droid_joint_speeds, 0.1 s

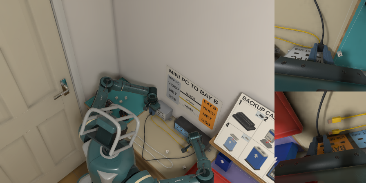R joints 95 30 -109 90 80 -64 57, 553 -124 849, 29 4 -96, -13 99 0, 18. L joints 99 47 -113 88 96 -74 47, 509 277 846, 0 1 -100, -12 99 1, 18. Torso joints 336. Base. Camera -288 -728 2500, 37 55 -75, 81 -59 -3

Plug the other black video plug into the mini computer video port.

[-0.04, -0.07, 0.03, -0.16, 0.03, 0.01, -0.09, 1.00, -0.03, -0.05, 0.02, -0.14, 0.02, -0.01, -0.09, 1.00, 0.000, 0.000, 0.000, 0.00]
